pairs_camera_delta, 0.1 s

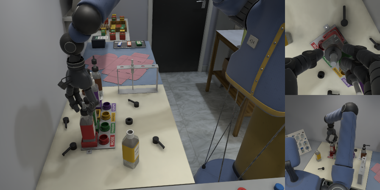R -229 52 852, 1 84 54, -82 -31 49, 37, tips 0 -30 176, 15 29 178, -15 29 178. Base. Camera 710, 0 -83 -55

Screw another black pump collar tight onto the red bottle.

position x=+0 y=+1 z=+0 rotation rx=+0.0 ry=+0.1 rz=+0.0 grip=-12 thumb thumb_x=+0 thumb_y=+8 thumb_z=+0 index index_x=+0 index_y=-9 index_z=+0 middle middle_x=+0 middle_y=-9 middle_z=+0 | base forward=+0 left=+0 turn_left=+0.0
